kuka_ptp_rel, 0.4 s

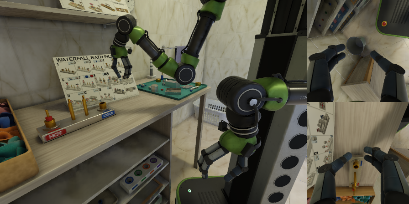R joints -3 14 123 -22 -105 -154, 519 -233 172, -5 4 -100, -82 57 6, 28, tips 0 -23 145, 12 22 147, -12 23 147. L joints 0 -44 136 0 -110 0, 210 220 -28, 37 -1 -93, -93 0 -37, 60, tips 0 39 145, 12 -38 146, -12 -38 146. Torso joints 607. Base. Camera 393 521 314, -4 -93 -36, -100 5 -2

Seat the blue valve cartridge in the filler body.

R: PTP_REL {A1 14.97, A2 -3.50, A3 3.59, A4 2.25, A5 0.80, A6 -2.98}
R: GRIP(28.3)
L: GRIP(60.5)
